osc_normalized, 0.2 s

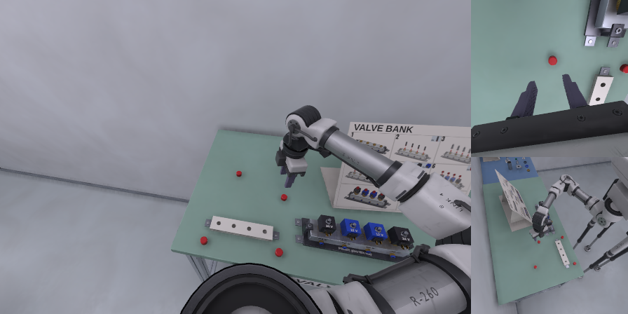R 660 -75 112, 0 0 -100, -96 -28 0, 44. Base. Camera 249 15 613, 68 13 -72, 19 -98 0

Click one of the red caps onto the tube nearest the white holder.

[0.126, 0.307, -0.075, 0.004, 0.005, 0.428, 0.19, 0.000, 0.000, 0.000]
